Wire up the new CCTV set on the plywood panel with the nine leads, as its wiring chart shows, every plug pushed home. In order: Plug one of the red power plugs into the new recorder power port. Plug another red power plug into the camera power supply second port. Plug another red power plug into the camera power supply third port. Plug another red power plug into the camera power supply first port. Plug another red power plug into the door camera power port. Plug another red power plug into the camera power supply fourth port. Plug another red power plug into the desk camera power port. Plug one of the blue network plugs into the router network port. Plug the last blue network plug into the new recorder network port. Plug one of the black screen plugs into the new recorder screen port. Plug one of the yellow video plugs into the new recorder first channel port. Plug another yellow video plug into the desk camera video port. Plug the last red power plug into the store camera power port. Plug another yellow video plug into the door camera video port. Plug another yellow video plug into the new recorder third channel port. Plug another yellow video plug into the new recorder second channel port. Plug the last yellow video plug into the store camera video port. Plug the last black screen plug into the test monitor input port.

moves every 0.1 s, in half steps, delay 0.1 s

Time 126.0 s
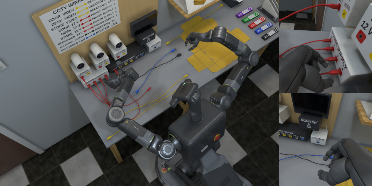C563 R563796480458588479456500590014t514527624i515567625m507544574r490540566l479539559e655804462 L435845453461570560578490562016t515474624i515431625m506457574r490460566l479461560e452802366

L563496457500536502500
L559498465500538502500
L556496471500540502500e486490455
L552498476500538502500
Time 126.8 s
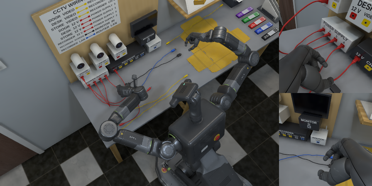C563 R563796480458588479456500590014t514527624i515567625m507544574r490540566l479539559e655804462 L459843441493569572599494515016t515475624i515431625m506457574r490460566l479461560e445799346

L547498482500538502500
L547498484500538502500
L547498486500538502500
L547498484500538502500e495504466
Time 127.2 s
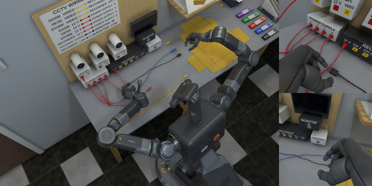C563 R563796480458588479456500590014t514527624i515567625m507544574r490540566l479539559e655804462 L470843438512569571599496487016t515475624i515431625m506457574r490460566l479461560e443801338

L547498484500540502500e497502466
L547496484500540502500e497500466
L547498484500538502500
L547496486500538502500
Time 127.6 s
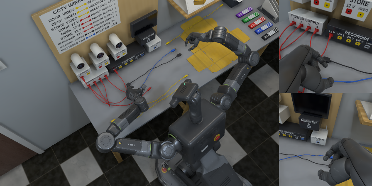C563 R563796480458588479456500590014t514527624i515567625m507544574r490540566l479539559e655804462 L481843435530570565592498460016t515475624i515431625m506457574r490460566l479461560e442801331

L545498486500536502500
L539498489500532502500
L533504489500528502500
L521518492500518502500
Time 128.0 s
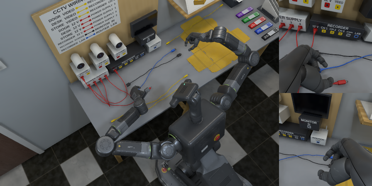C563 R563796480458588479456500590014t514527624i515567625m507544574r490540566l479539559e655804462 L491843432544571555578500438016t515475624i515431625m506457574r490460566l479461560e442802327

L510530495
L502524498
hold
hold
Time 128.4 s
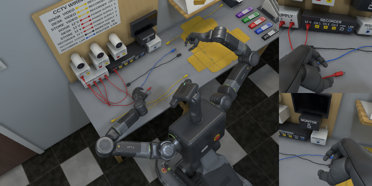C563 R563796480458588479456500590014t514527624i515567625m507544574r490540566l479539559e655804462 L494848431548571552573500432016t515475624i515431625m506457574r490460566l479461560e441805327

hold
L513506513498496502500
L524516528494492504500e510488573
L533524537491490507500e513482591
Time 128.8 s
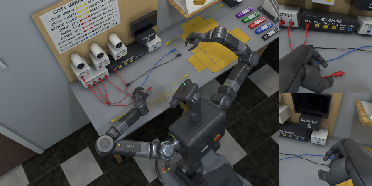C563 R563796480458588479456500590014t514527624i515567625m507544574r490540566l479539559e655804462 L495849433546572552574500433016t515475624i515431625m506457574r490460566l479461560e441805330

L529526534491490507500t500497500i500501500
L520526522494492504500t500492500i500507500
L511526509t500490500i501510500
L502516502t500496500i501510500
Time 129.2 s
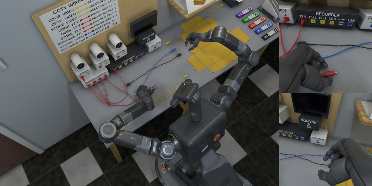C563 R563796481458588479456500590014t514527624i515567625m507544574r490540566l479539559e655804462 L500855439540576550578500438009t515470624i515435625m506457574r490460566l479461560e444803346

Lt500496500i501504500
Lt499497499i500503499
Lt500487496i502511496m500500498r500500498l500500498
Lt500479492i503519492m500500497r500500497l501500497
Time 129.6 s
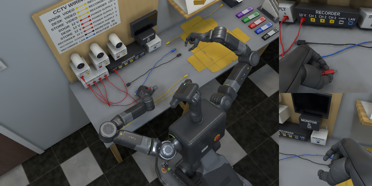C563 R563796480458588479456500590014t514527624i515567625m507544574r490540566l479539559e655804462 L500856440540576551578500438002t517466624i516442625m506457574r490460566l479461560e444805348

Lt501478491i504521491m500500497r500500497
Lt501478491m500500497r500500497l501499497
L500500496m500500497r500500497
Lm500500497r500500497l500500498
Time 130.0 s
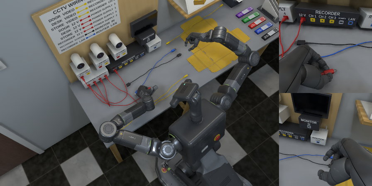C563 R563796480458588479456500590014t514527624i515567625m507544574r490540566l479539559e655804462 L500857440540576551578500438000t517464624i516443624m506456570r490460562l479460556e444805348

Lm500500497r500500497l500500498
hold
Lt500479491m500500497r500499497l500499498
hold
L500488496m500500497l500499498
L500464496m500499498r499499499
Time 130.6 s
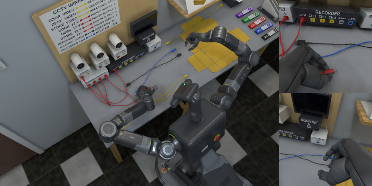C563 R563796480458588479456500590014t514527624i515567625m507544574r490540566l479539559e655804462 L500857440540576551578500438000t517464624i516443625m506456565r491459557l479459553e444805348

L490442497502494500500t501482494i503518493m500499498l500499499
L473434494502482500500t500490497i502511496r499499499l500499499
L457444491502472500500t500492498i501509497r500498499e507462483
L449456490502468500500i501508497
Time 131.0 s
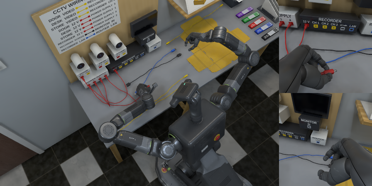C563 R563796480458588479456500590014t514527624i515567625m507544574r490540566l479539559e655804462 L498847439537576553582500443000t516464624i516443625m507455563r490458556l478458551e444800345

L445464490502466500500
L445464490502464500500
L445466488502462502500
L445468490502462502500
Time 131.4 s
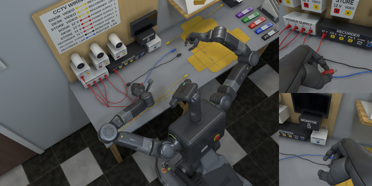C563 R563796480458588479456500590014t514527624i515567625m507544574r490540566l479539559e655804462 L486839438523575562593500464001t516465624i516442625m507455563r490457556l478458551e445794342

L445468490502464500500t501490497i502510497
L445468490504464500500t500491497i501509497
L445468490504462502500
L445468492502462502500i501508497e511480511
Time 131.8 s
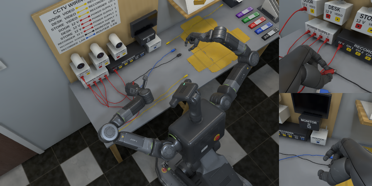C563 R563796480458588479456500590014t514527624i515567625m507544574r490540566l479539559e655804462 L474833437506574567599501490001t516465624i516442625m507455563r490457556l478458551e447791342

L447466492502464500500t501490497i502509497e513476509
L445466492502464500500t500491497i501508497
L443466494502462500500
L440468499502462500500i501509497
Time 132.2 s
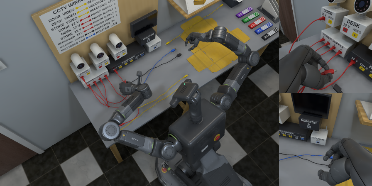C563 R563796480457588479456500590014t514527624i515567625m507544574r490540566l479539559e655804462 L462826435488573568599501517001t516465624i516442625m507455563r490457556l478458551e449787343

L436468505504462502500
L433468509504464502500
L431470520502466502500
L430478532502468500500
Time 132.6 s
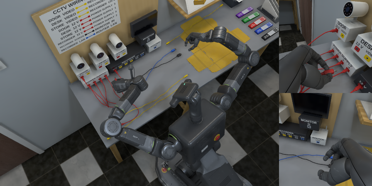C563 R563796480458588479456500590014t514527624i515567625m507544574r490540566l479539559e655804462 L448820437470571563591501542001t516464624i516442625m507455563r490457556l478458551e451785347

L437490541502476500500t501490497i502510497
L448504548t501487496i502512496
L462508547t502485495i503515494
L471506540t502483494i503517493
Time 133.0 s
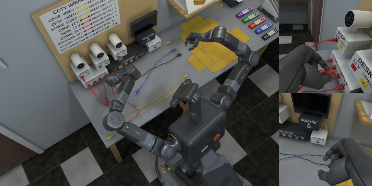C563 R563796481458588479456500590014t514527624i515567625m507544574r490540566l479539559e655804462 L434817445460571558582500557001t516464624i516442625m507455563r490457556l478458551e454786357

L482500526t502482493i503519492
L493498511t502479492i503520491
Lt501483493i502517493
Lt500490496i501510496
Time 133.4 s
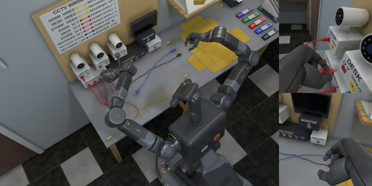C563 R563796480458588479456500590014t514527624i515567625m507544574r490540566l479539559e655804462 L430819451460571558582500557000t517464624i516443625m507455563r490457556l478458551e455788361

Lt500492497i501508497
hold
hold
hold
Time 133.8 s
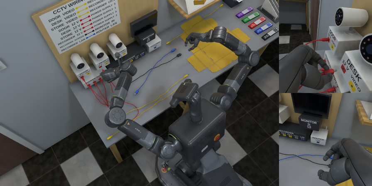C563 R563796480458588479456500590014t514527624i515567625m507544574r490540566l479539559e655804462 L430818452460571558582500557001t516464624i516442625m507455563r490457556l478458551e455788361

L498498498
L493498507
L487498515498500498500
L487498515
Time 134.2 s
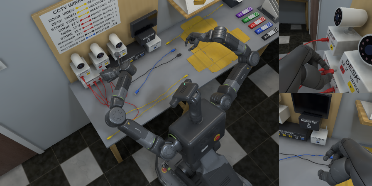C563 R563796480458588479456500590014t514527624i515567625m507544574r490540566l479539559e655804462 L429818453460571558582500557001t516464624i516442625m507455563r490457556l478458551e455788362

L491496511
L494496506
L494498504
L494498504
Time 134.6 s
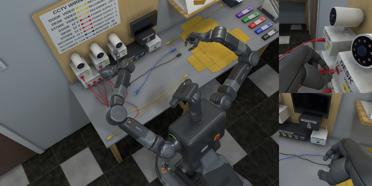C563 R563796480458588479456500590014t514527624i515567625m507544574r490540566l479539559e655804462 L427818456460572557582500557001t516464624i516442625m507455563r490457556l478458551e457788365

L494498504
hold
Lt502489497i502512496
Lt503487496i502514495
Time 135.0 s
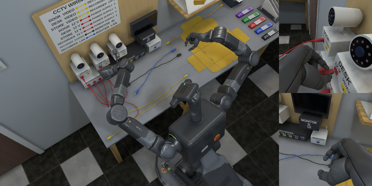C563 R563796480458588479456500590014t514527624i515567625m507544574r490540566l479539559e655804462 L427818456460572557582500557001t515464623i516442625m507455563r490457556l478458551e457789366

Lt503484495i503516494
Lt503482494i503518493
Lt504475489i505525488
L500496502
L498496504502496498500t505474488i506527487
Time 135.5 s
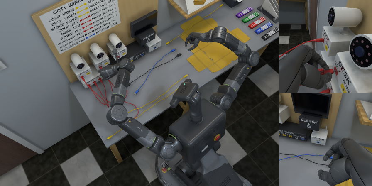C563 R563796480458588479456500590014t514527624i515567625m507544574r490540566l479539559e655804462 L427818456460572557582500557000t515463624i516442625m507455563r490457556l478458551e457789366

L498496506506490494500i506527486
L497498508507484489500
L495498510509482489500
L495498512507486491500
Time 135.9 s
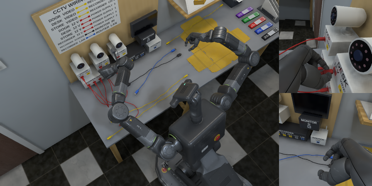C563 R563796480458588479456500590014t514527624i515567625m507544574r490540566l479539559e655804462 L426818457459572556577494563000t515463623i516442625m507455563r490457556l478458551e459789368

L491498513506492496500
L491500511504496498500
hold
hold
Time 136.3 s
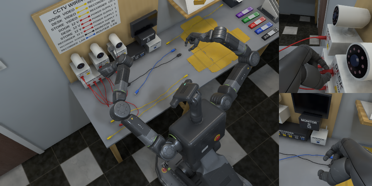C563 R563796480458588479456500590014t514527624i515567625m507544574r490540566l479539559e655804462 L426817459459572556573489568000t514462623i516442625m507455563r490457556l478458551e461790372

hold
L498500500
L500498496500500500500t506481492i504522490
L500498496t502493498i501508498
Lt499500500i499500500
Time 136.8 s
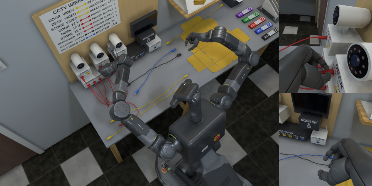C563 R563796481458588479456501590014t514527624i515567625m507544574r490540566l479539559e655804462 L426818458459572556573489568000t515462623i517441625m507455563r490457556l478458551e461790371

Lt499501500i498499500
Lt500502500i500499500
Li500498499
Lt500507500i499495499m500500502r500501501l500501501
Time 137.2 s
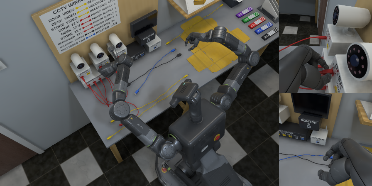C563 R563796481458588479456500590014t514527624i515567625m507544574r490540566l479539559e655804462 L426817459459572556573489568003t514464623i516439625m507455563r490457556l478458551e460789371

Lt500508501i499493500r500501502l501503503
Lt501507501i500496501m500501507r500502506l500501504
Lm500501504r500501504l501502504
Lt501502500m500501507r500503504l501501505
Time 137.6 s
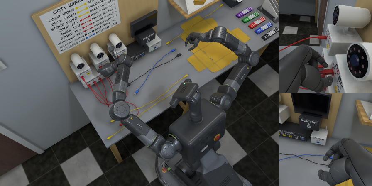C563 R563796480458588479456500590014t514527624i515567625m507544574r490540566l479539559e655804462 L426817459459572556573489568013t514472624i515432626m507456567r490459560l478460554e460789371

L500498496m500500505r500502503
Lm500500505r500501503l500500503
L502498496
Lr500500502l500500501
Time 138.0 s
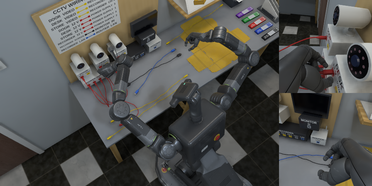C563 R563796480458588479456500590014t514527624i515567625m507544574r490540566l479539559e655804462 L426817458459572556573489568014t515473624i515433626m507457574r490461564l479461559e460789371

Lr500499501
Lr500499501
Lr500499501
L505492488t500503501i499497500
L518480470
L534474449502504500500i500498500
